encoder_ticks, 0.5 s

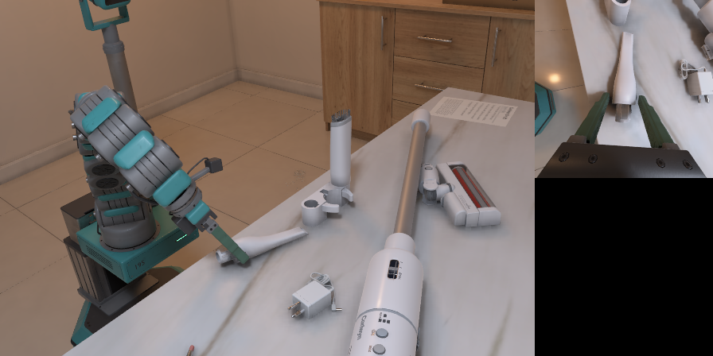R joints 37 12 -6 9 40 33 88, 671 -117 26, 30 40 -87, 93 -33 17, 54. Torso joints 209. Camera 1279 -619 627, -61 61 -50, 74 67 -9
2464,2182,1979,2153,2505,2424,3044,54,209

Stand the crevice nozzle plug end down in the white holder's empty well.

2496,2184,1886,2109,2398,2445,3200,54,209
